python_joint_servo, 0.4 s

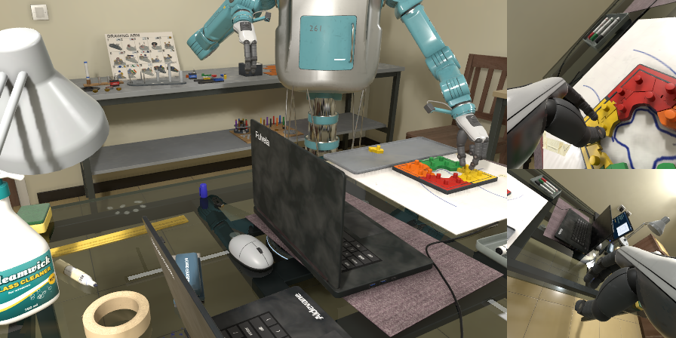R joints 36 46 -24 131 46 -94 33, 439 -230 290, 0 0 -100, 97 26 0, 31, tips 15 24 124, 24 70 125, 6 70 125. L joints 21 34 -19 79 10 -58 48, 529 415 45, 3 -1 -100, -86 -51 -2, 7, tips 15 -31 125, 15 -61 126, 6 -44 71. Torso joints 363. Base. Camera 1711 6 469, -91 -16 -37, -17 99 -1
right.servo_j([0.625, 0.806, -0.411, 2.285, 0.797, -1.636, 0.569])
right.gripper.move(0.031)
right.move_thumb(0.015, 0.024, 0.124)
right.move_index(0.024, 0.070, 0.125)
right.move_middle(0.006, 0.070, 0.125)
left.servo_j([0.372, 0.595, -0.323, 1.386, 0.176, -1.013, 0.845])
left.gripper.move(0.007)
left.move_thumb(0.015, -0.031, 0.125)
left.move_index(0.015, -0.061, 0.126)
left.move_middle(0.006, -0.044, 0.071)
torso.move(0.363)
base.move(0.000, 0.000, 0.000)

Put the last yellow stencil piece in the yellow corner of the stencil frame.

right.servo_j([0.627, 0.806, -0.411, 2.285, 0.797, -1.638, 0.569])
right.gripper.move(0.032)
left.servo_j([0.245, 0.790, -0.411, 1.648, 0.456, -0.886, 0.576])
left.gripper.move(0.013)
left.move_thumb(0.015, -0.027, 0.125)
left.move_index(0.015, -0.066, 0.126)
left.move_middle(0.006, -0.044, 0.074)
